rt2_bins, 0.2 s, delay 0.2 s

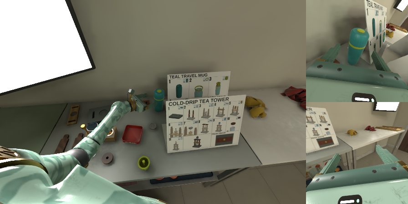R 249 -439 111, 99 -14 -7, -12 -97 22, 110. L 596 243 149, 84 -48 -24, -49 -87 1, 95. Base. Head 22 46. Camera 113 30 667, 65 26 -72, 37 -93 0

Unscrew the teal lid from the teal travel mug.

0 128 128 128 128 128 128 0 147 117 111 129 129 128 58 128 128 128 128 128
